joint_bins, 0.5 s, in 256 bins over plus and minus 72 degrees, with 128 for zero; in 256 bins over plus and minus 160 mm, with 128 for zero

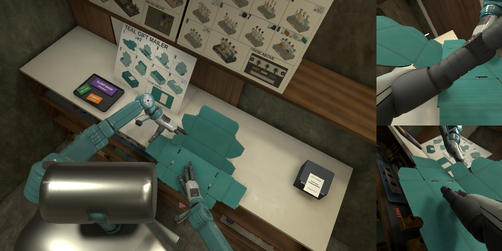R joints 23 32 -65 109 -5 -39 44, 394 -23 760, 22 21 -95, 76 58 31, 33, tips 56 104 75, 27 143 96, 5 161 91. L joints 51 23 -34 53 86 -78 -64, 530 164 814, -21 -23 -95, -32 93 -16, 96, tips 122 0 32, 21 -144 96, 4 -154 102. Torso joints 313. Base. Camera 17 -193 1945, 47 25 -85, 53 -84 5

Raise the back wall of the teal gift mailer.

128 128 128 129 128 127 128 42 128 128 128 128 127 129 128 122 133 129 136 114 159 113 131 132 255 128 128 128 134 128 126 128 128 128 127 128 128 128
